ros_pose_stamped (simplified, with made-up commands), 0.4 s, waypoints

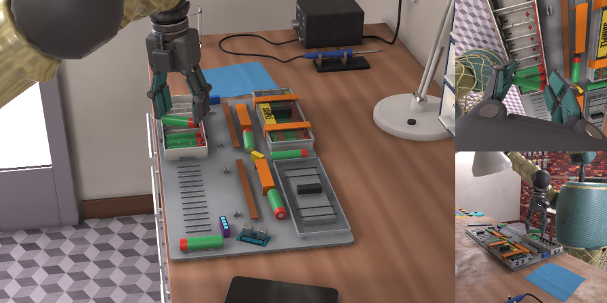R 597 191 81, 7 0 -100, 90 -43 6, 64. Camera 618 -1033 713, 4 86 -51, 100 -6 -2
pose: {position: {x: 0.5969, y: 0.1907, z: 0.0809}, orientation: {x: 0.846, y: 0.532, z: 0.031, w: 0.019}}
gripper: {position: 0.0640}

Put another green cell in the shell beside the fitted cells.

pose: {position: {x: 0.5953, y: 0.2228, z: 0.0750}, orientation: {x: 0.694, y: 0.718, z: 0.033, w: 0.030}}
gripper: {position: 0.0553}
